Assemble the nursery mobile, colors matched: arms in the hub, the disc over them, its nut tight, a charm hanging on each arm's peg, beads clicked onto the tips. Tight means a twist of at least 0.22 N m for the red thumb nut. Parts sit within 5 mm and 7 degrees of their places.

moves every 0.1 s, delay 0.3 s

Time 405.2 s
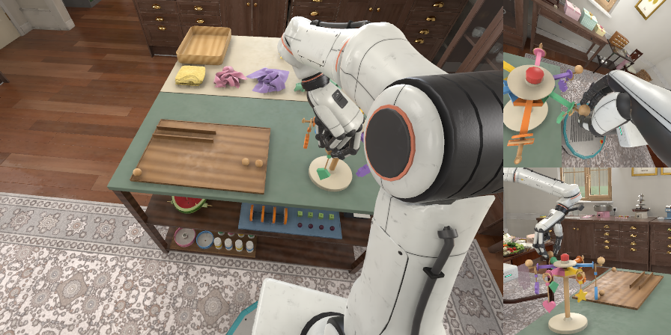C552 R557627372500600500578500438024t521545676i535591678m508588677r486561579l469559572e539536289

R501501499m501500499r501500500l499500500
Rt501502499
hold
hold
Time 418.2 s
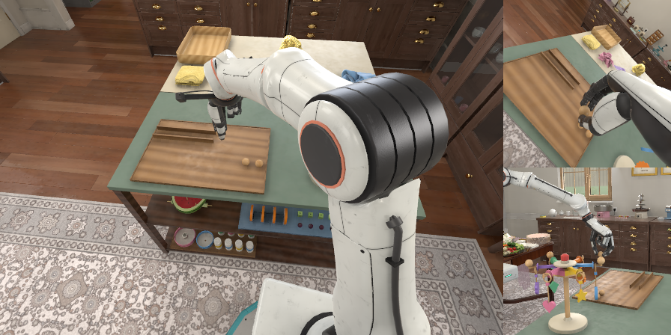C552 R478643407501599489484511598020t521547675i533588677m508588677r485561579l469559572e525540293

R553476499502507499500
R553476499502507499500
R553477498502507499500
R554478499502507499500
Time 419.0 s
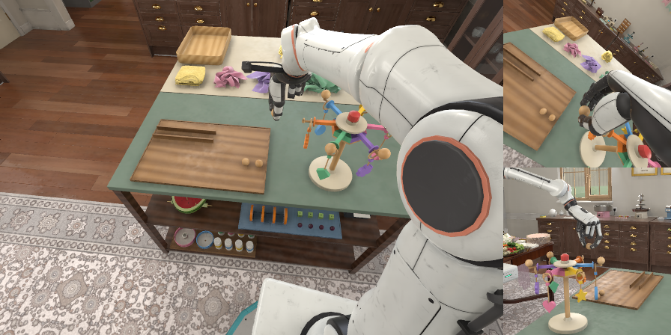C552 R521623407498600497504503600020t521547675i533588677m508588677r485561579l469559572e540531276

R525509499501503499500
R513511499
R505506499
hold
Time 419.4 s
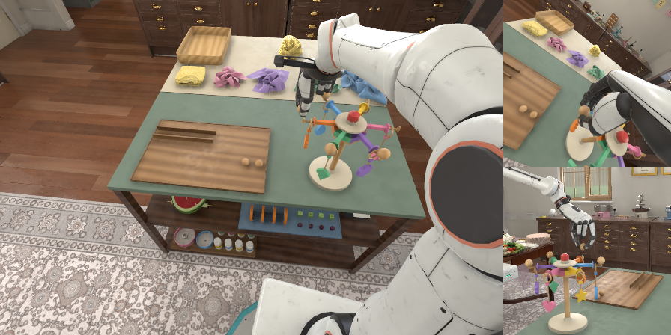C552 R542620406499600500514500599020t521547675i533588677m508588677r485561579l469559572e543530272

hold
Rt502522493i498487496m500490497
Rt503531488i497482494m500486494
Rt503532488m500485494
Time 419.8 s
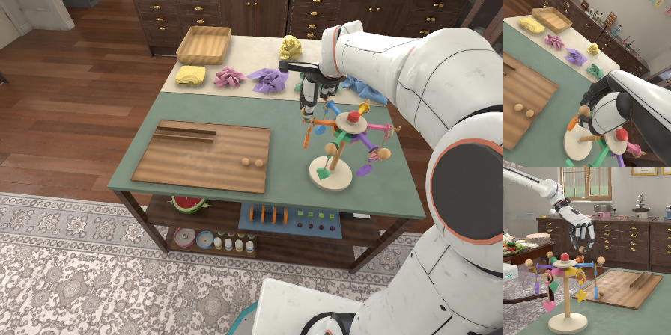C552 R544622406500600500514500599020t521547675i533588677m508588677r485561579l469559572e544530273

Rt504533488i497481494m500485494
Ri497482494
hold
Rt503529489i497484494m500487494
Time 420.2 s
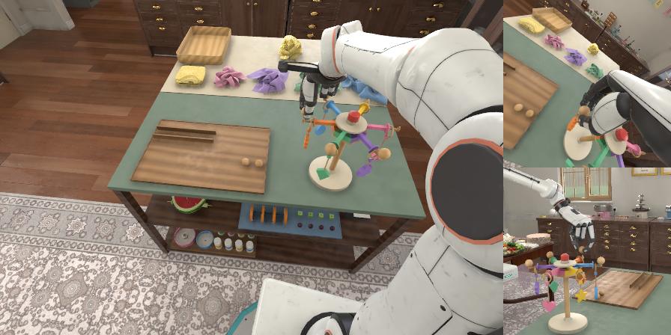C552 R544622406500600500514500599019t521547675i533588677m508587677r485561579l469559572e544530273

Rt503526491i497485495m500488495
Rt503525491i497486495
Rt503524492m500489496
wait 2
R498503498500501500500
R497506497
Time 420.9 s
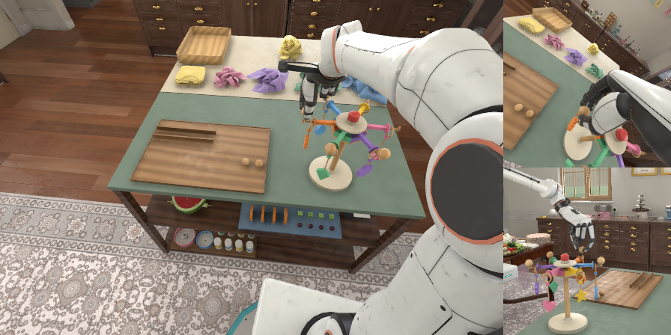C552 R544622406500600500514500599020t521547676i533588678m509588677r485561579l469559572e544530273

R499507498
R502506500
R503505501
R503504501
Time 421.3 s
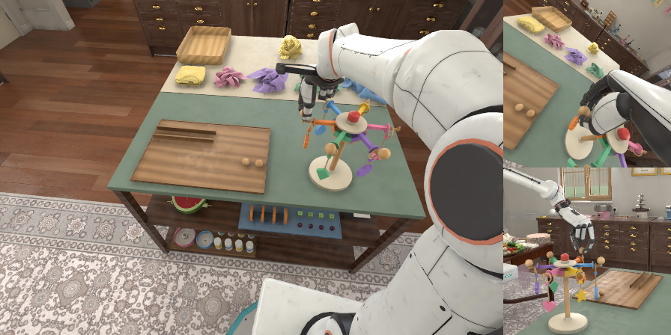C552 R543623406500600500515500599020t521547676i533588677m509588677r485561579l469559572e544530273

R501504500
R500504498
hold
hold
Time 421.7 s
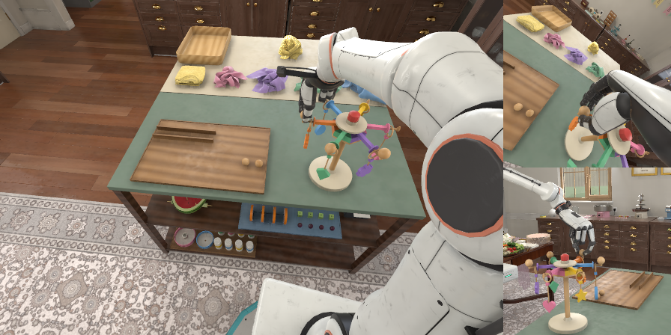C552 R544625407500600500515500599020t521546676i533588677m509588677r485561579l469559572e544531274

hold
R501500499
hold
hold
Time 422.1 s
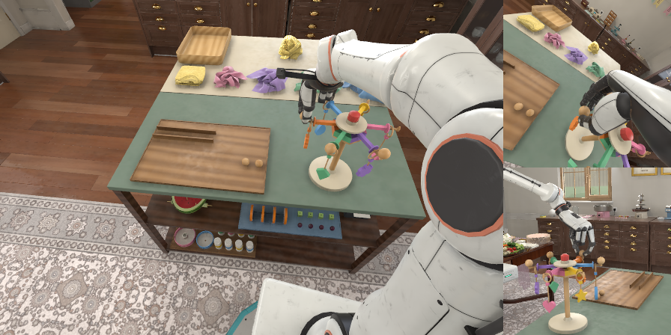C552 R544626406500600500515500599020t521546676i533588677m509588677r485561579l469559572e544531274

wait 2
Rt502512497i499493498m500495498
R501501499t500499500i500499500m500499500
Ri500501500m500501500
Rt500499500i499502500m500502500
hold
Rm500501500
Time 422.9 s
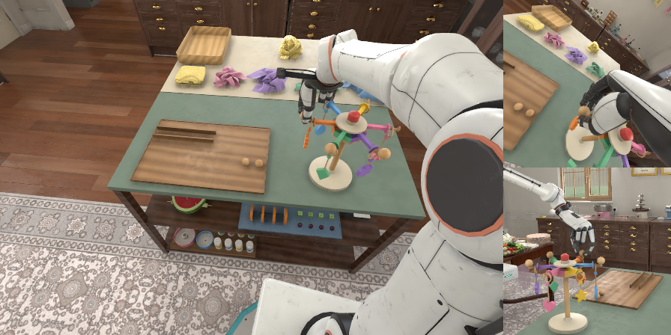C552 R544626406500600500515500599022t521545676i534588678m509588677r485561579l469559572e544531274

hold
R501499499
R501498499t499501499
Ri500499499
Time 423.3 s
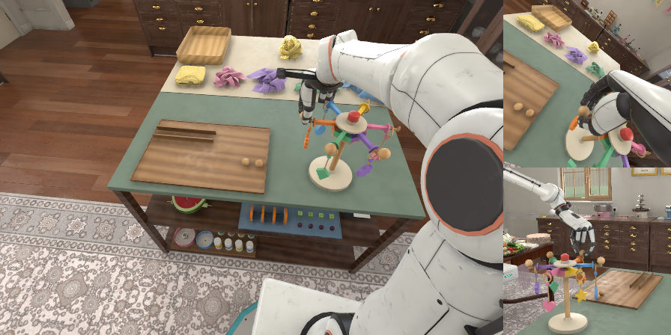C552 R544626407500600500515500599025t521544676i533591678m509590677r485561579l469559572e544531274

Rr501500500l499500500
hold
hold
Rt501497501i501503501m500496500r500496515l502496512
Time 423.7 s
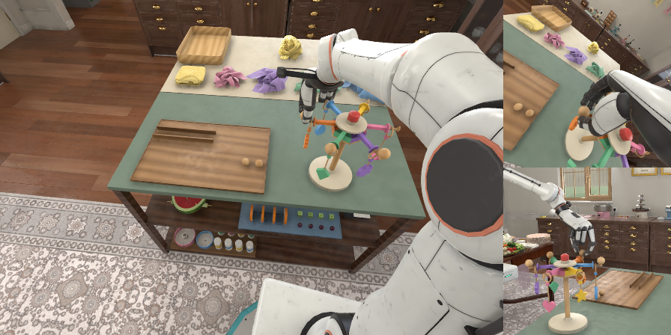C552 R544626407500600500515500599026t521544676i533590678m509590678r485561579l469559572e544531274

hold
Rm500496500
Rt501503500i500499500m500499500r499500502
Rt501516496i499492498m500494497r499500497l501501498
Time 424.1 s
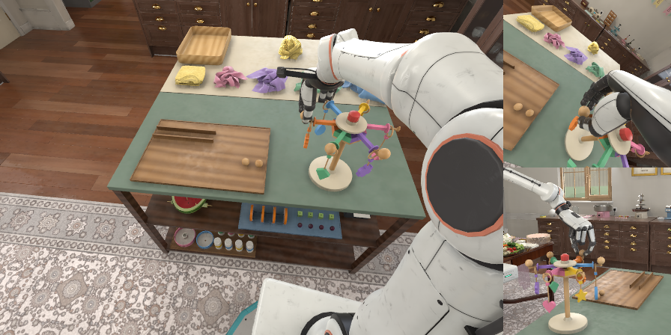C552 R544626407500600500515500599026t520543676i533591677m509589678r487559583l468557575e544531274

Rt503529491i498486496m499488495r500500496l501501496
Rt503530490i498485496m499486494r500500496
Rt502522493i498488497m499489496r500500496l501501496
Ri498487496r500500496
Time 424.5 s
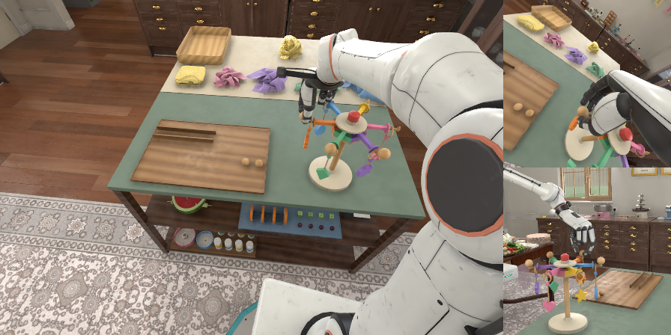C552 R544626407500600500515500599025t522543676i534592678m509586678r486557594l470555584e544531274

Rr500501496l501501497
Rr500501496l500501497
hold
Rr500501496l500501497
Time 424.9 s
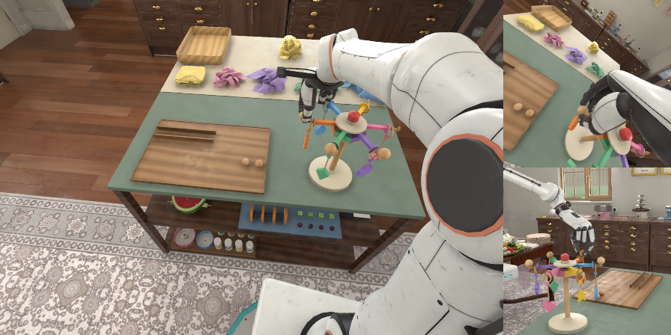C552 R544626407500600500515500599018t522548676i534590678m508583677r486557587l470557578e544531274

R500501498
R500502498m500491496r499501497l500501498
R500504499
R500505499r499502498
